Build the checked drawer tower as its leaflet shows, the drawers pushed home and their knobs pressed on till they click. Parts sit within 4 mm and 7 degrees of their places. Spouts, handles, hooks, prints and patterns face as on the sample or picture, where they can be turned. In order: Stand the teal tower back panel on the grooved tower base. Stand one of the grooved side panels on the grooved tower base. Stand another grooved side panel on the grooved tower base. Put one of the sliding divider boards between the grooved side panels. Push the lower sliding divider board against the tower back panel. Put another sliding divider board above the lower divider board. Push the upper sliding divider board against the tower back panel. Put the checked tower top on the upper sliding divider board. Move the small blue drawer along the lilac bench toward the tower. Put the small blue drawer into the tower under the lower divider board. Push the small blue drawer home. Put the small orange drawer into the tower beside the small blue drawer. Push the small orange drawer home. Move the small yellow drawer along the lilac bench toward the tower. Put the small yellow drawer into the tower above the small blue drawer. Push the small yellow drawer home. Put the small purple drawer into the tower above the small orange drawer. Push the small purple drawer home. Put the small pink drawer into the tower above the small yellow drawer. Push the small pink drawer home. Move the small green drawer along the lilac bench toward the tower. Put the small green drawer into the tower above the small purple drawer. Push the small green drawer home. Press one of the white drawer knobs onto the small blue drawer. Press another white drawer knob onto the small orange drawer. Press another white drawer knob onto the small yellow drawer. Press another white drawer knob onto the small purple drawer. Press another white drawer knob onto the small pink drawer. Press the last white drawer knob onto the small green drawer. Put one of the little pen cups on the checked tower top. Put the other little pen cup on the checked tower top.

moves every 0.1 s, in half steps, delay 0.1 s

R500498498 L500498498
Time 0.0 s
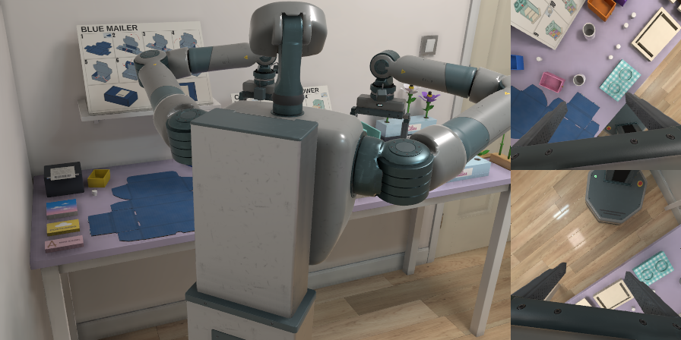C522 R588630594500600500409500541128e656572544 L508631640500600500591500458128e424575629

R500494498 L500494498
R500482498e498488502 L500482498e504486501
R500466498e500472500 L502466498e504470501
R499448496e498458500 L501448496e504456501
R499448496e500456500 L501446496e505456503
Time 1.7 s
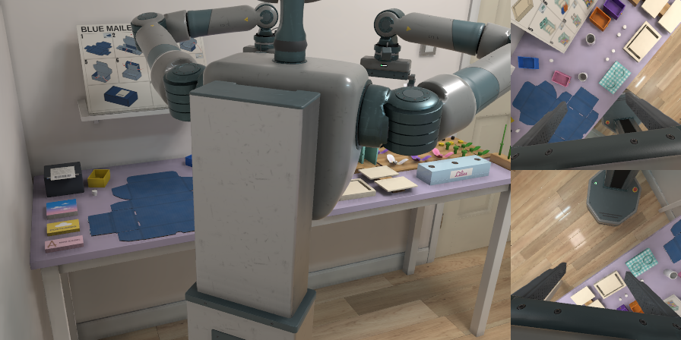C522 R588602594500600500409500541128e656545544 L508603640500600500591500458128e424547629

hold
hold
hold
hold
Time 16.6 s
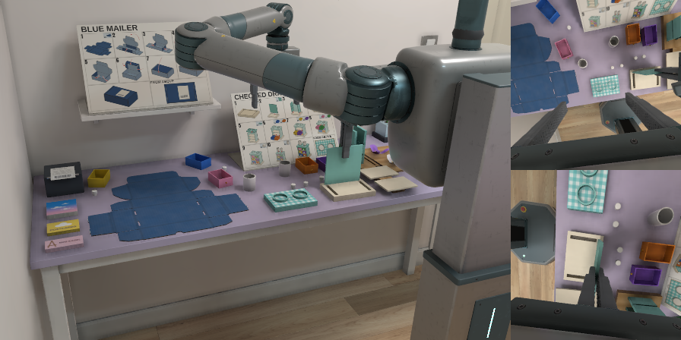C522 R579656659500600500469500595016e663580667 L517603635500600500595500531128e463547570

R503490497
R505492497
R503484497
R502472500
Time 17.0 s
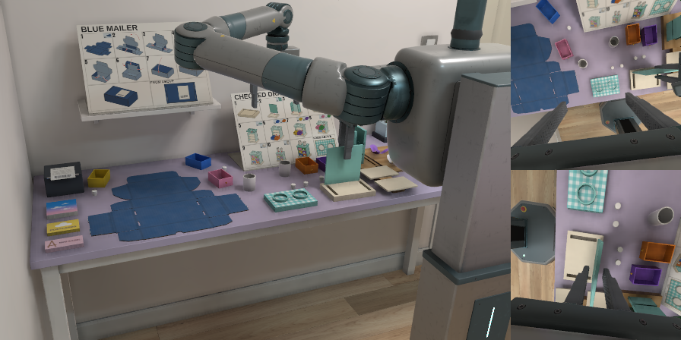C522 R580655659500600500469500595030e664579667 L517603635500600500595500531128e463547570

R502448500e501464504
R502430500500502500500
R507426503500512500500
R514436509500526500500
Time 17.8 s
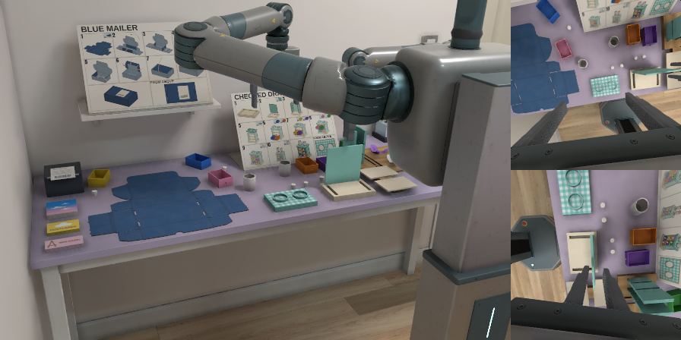C522 R583639663500600500494500600030e667569668 L517603635500600500595500531128e463547570

R538490596500586500500
R538494606500586500500
R536496613500586502500
R532498614502584502500
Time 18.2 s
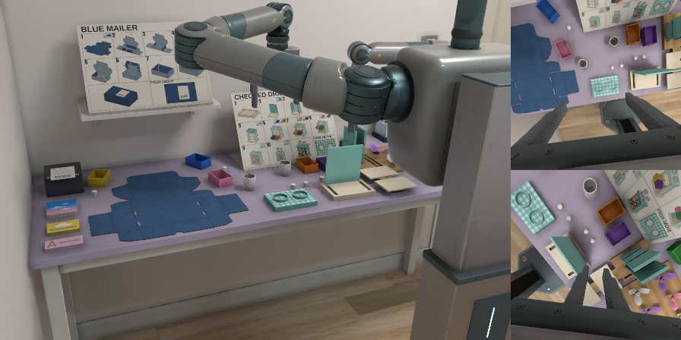C522 R589637679500600500544500590030e673568668 L517603635500600500595500531128e463547570

R524502614502582500500
R516506607502580500500
R508514590502568500500
R506520570502552500500
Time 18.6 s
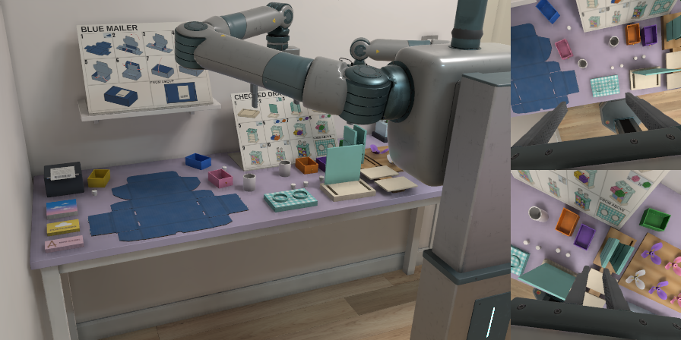C522 R593637699500600499583500556030e673569668 L517603635500600500595500531128e463547570

R503528542502532500500
R502528520
R501520506
R502510500
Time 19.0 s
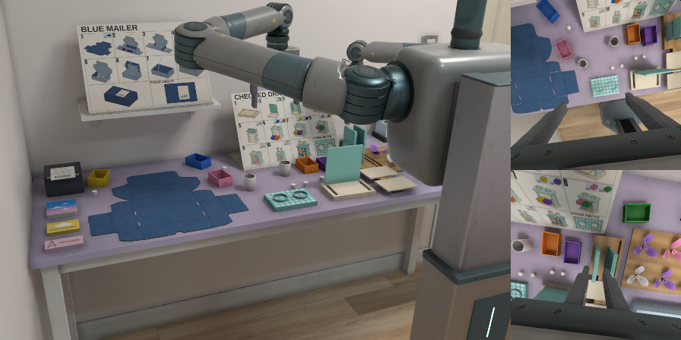C522 R594642708500600499594500534030e669571668 L517603635500600500595500531128e463547570

hold
hold
hold
R502508498
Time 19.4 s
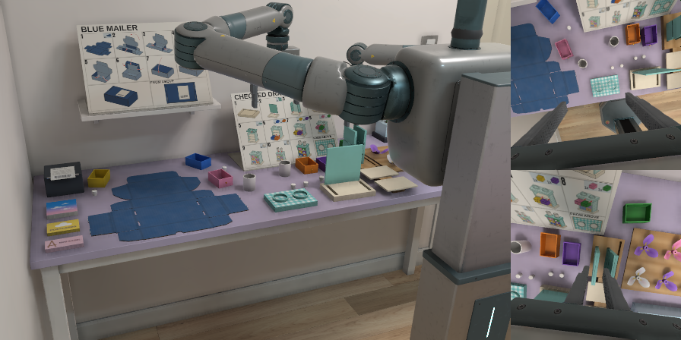C522 R594643709500600500594500534030e669572668 L517603635500600500595500531128e463547570

R500520498
R500538498
R500550500
R502552500
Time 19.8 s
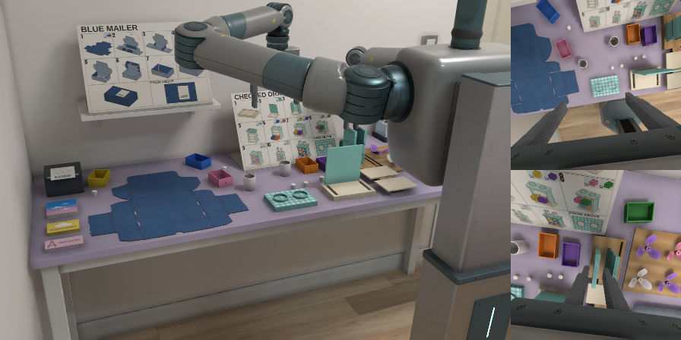C522 R593649709500600500594500534030e668575668 L517603635500600500595500531128e463547570

R504548499
R503532497
R502520498
R502508498
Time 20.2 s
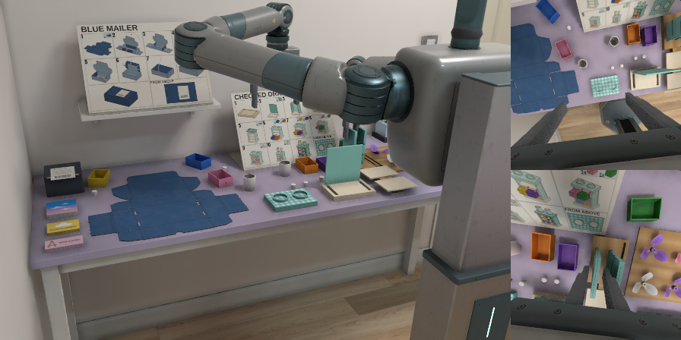C522 R593656709500600500594500534030e668579668 L517603635500600500595500531128e463547570

hold
hold
R502498498502500500470
hold
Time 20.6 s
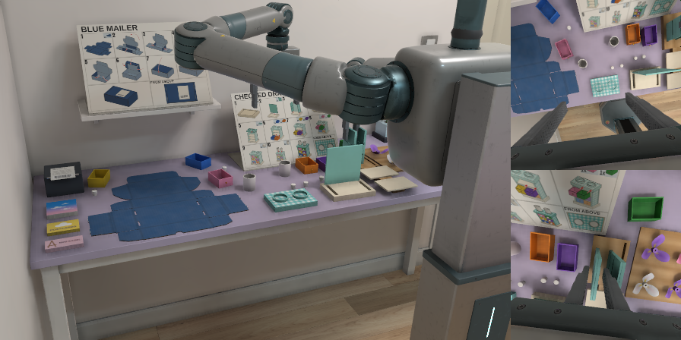C522 R593656709500600500594500534030e668579668 L517603635500600500595500531128e463547570

hold
hold
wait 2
R504484499
R503466497
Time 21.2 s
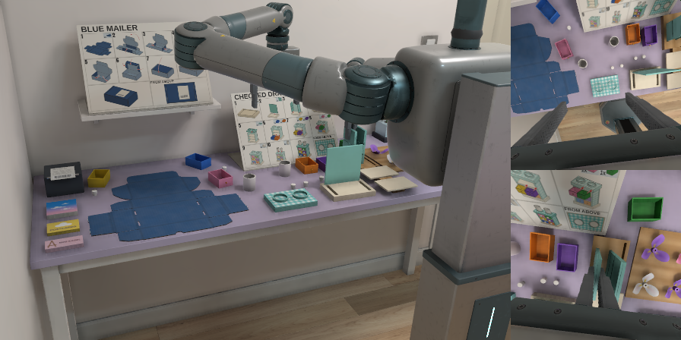C522 R593656709501600501594499534009e668579668 L517603635500600500595500531128e463547570

R501442496500498502500
R501426487500492500500
R497418468500472500500
R492416444500448498500
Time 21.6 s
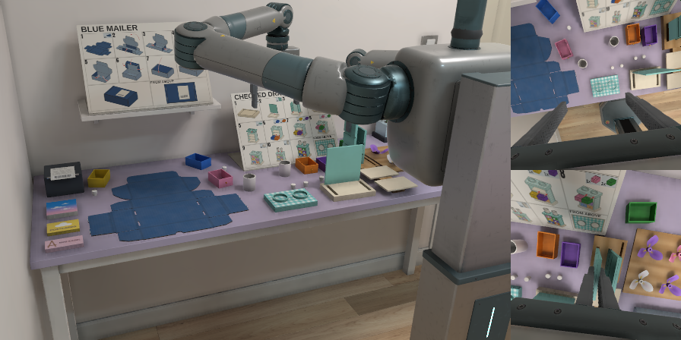C522 R593647708500600501593499537009e669575668 L517603635500600500595500531128e463547570

R487420423500428498500
R484420411499416496500e500452502
R485420405499410496500e500448500
R485420405501408496500e492452500
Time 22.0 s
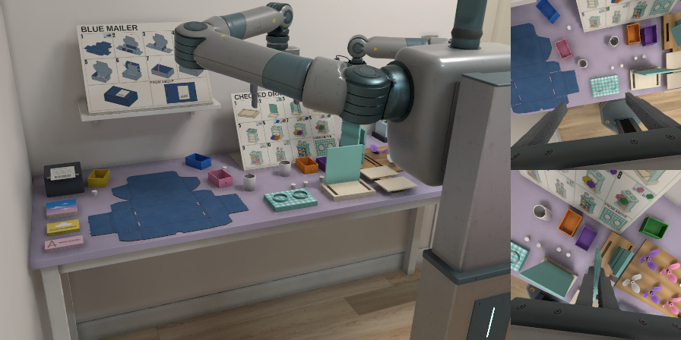C522 R590631693501600502564497577009e672564669 L517603635500600500595500531128e463546570

R484422403499408496500e489456498
R482424404499408496500
R483434399499408496500
R481444396499408496500
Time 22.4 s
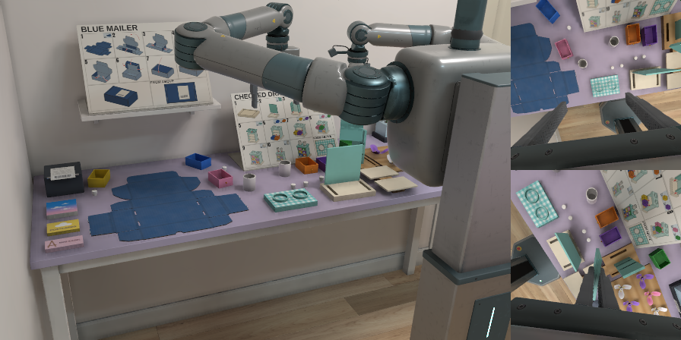C522 R587618676502600504513496599009e670556668 L517603635500600500595500531128e463547570

R482462391501410496500
R480482386501410496500
R479506382499410496500
R479522380499410496500
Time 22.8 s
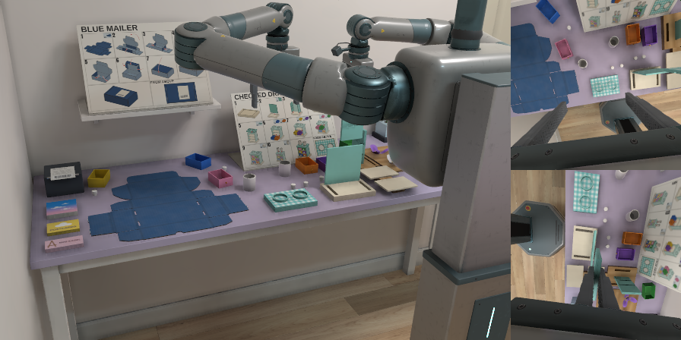C522 R584614660502600506465495593009e667553668 L517603635500600500595500531128e463547570

R477540390499410496500
R476552405499410496500
R474564430499410496500
R473570453499410496500
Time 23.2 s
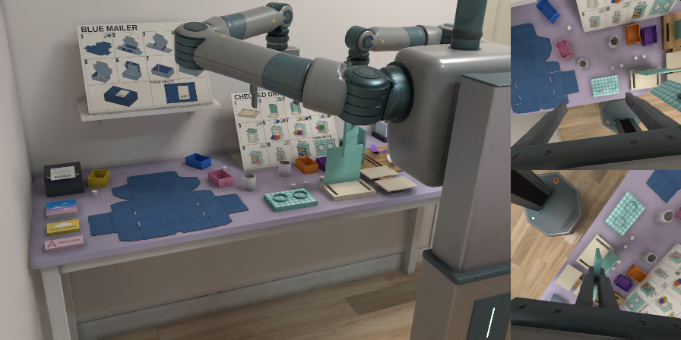C522 R579621641501600507421497561009e658557667 L517603635500600500595500531128e463547570

R474578475502410498500
R473584490502410498500
R471586500502410498500e478548495
R473582506502416498500
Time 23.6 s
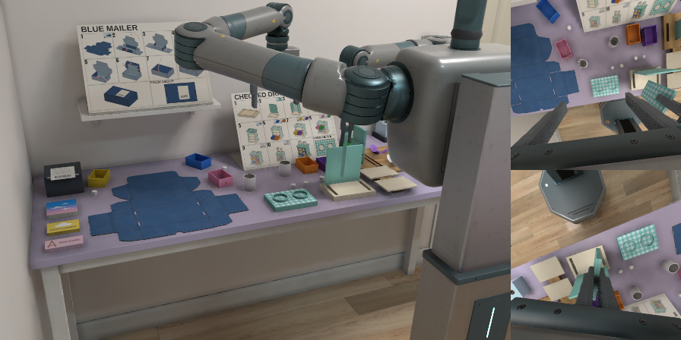C522 R574635637500600507401499510009e652566667 L517603635500600500595500531128e463547570

R474568514502432498500
R480552521500454500500
R486536522500474500500
R494526518
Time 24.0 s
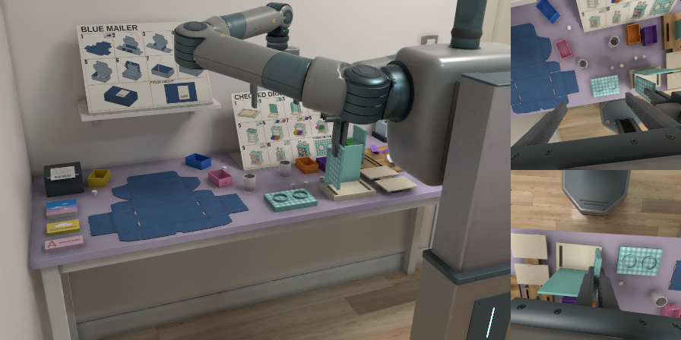C522 R569647640498600507404500472009e649573666 L517603635500600500595500531128e463547570

R498514511
hold
hold
hold
R504500499
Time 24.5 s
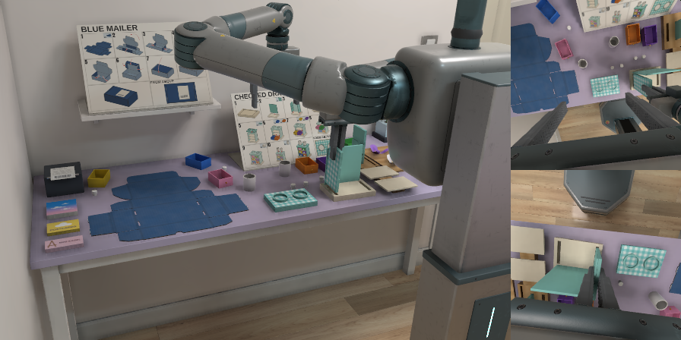C522 R568650642498600507405500469009e649575666 L517603635500600500595500531128e463547570

R504502499
R504506499
R502508498
R502510498
R502508498
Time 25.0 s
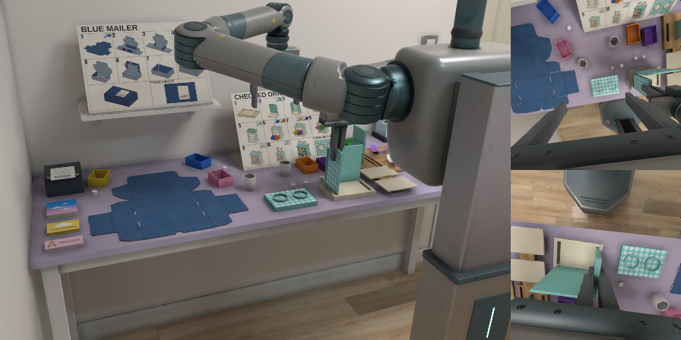C522 R568651642498600507405500469009e649576665 L517603635500600500595500531128e463547570

R505504495
R506500492
R505502495498502500500
R502502500491500498500
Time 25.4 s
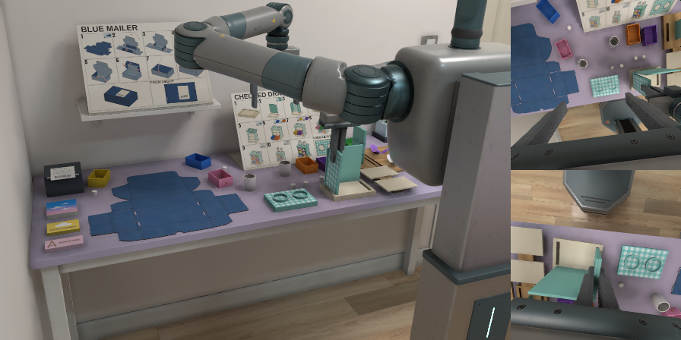C522 R569652641497600508405500469009e649576665 L517603635500600500595500531128e463547570

R501504504489500496500
R499506506487500497500
R499506506
R499506506493500497500
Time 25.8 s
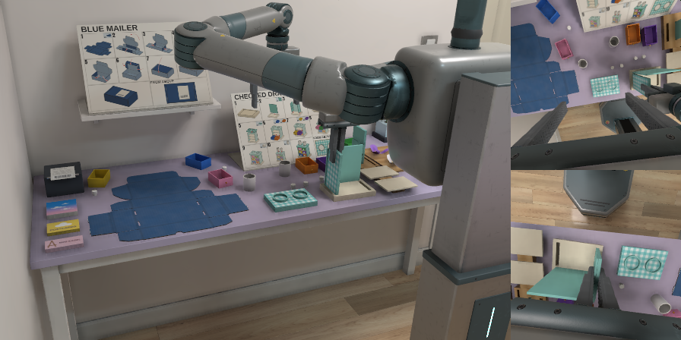C522 R568653642499600502405500470009e650577665 L517603635500600500595500531128e463547570

hold
hold
hold
hold
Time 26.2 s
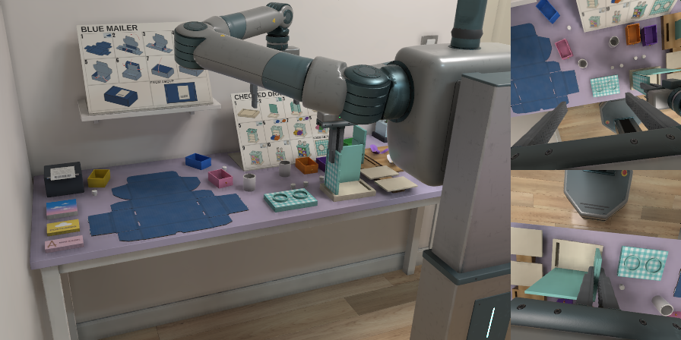C522 R568653643500600500405500470009e649578665 L517603635500600500595500531128e463547570

R502508500
R502514500
R502524500
R502528500
R502530500
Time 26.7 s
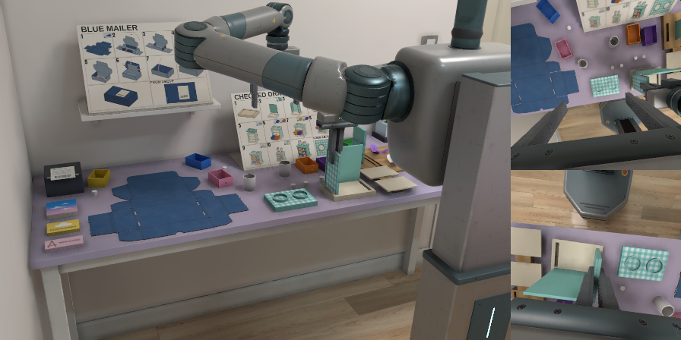C522 R568655643500600500405500470009e649578665 L517603635500600500595500531128e463547570

R502528500
R504528499
hold
hold
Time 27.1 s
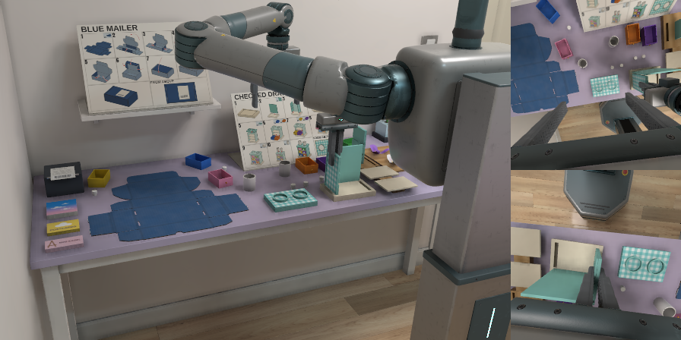C522 R568656643500600500405500470009e649579665 L517603634500600500595500531128e463547570

R504514499
R504504499500500500521
R504500499
hold
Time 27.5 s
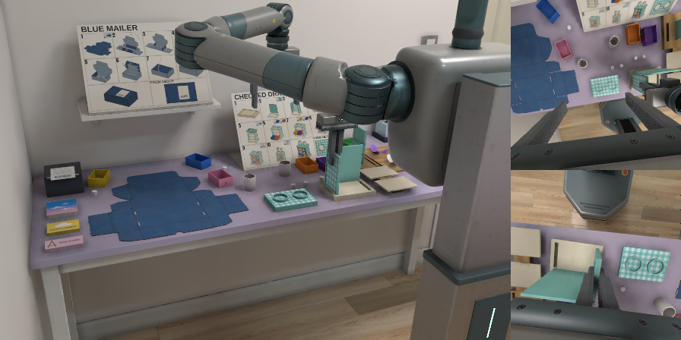C522 R568656643501600500405501470028e649580665 L517603635500600500595500531128e463547570

hold
R503492497
R502484500
R502472500
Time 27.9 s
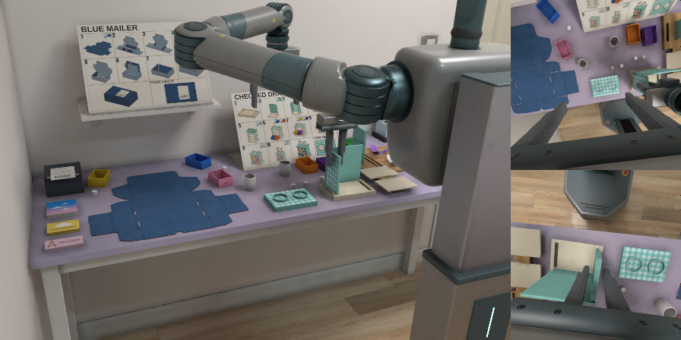C522 R568656643501600500405501470030e649579665 L517603635500600500595500531128e463546570

R502446500
R504426501
R509422512
R517434529
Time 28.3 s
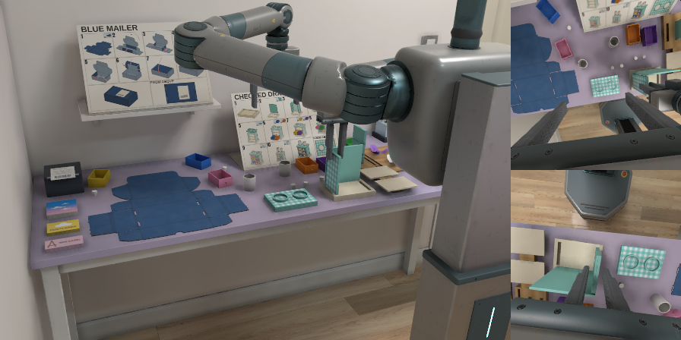C522 R568648643500600500405500470030e650575666 L517603635500600500595500531128e463546570

R531450557
R545462582
R556474602500498500500
R560482612
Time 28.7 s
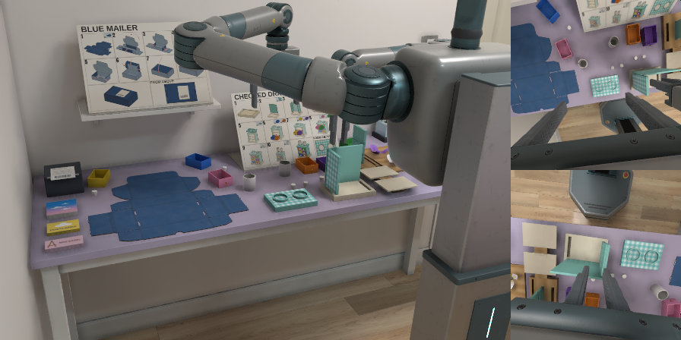C522 R572639652500600500405500469030e656568667 L517603635500600500595500531128e463546570

R562490613
R562492613500498502500
R562492613
R563492615502498502500
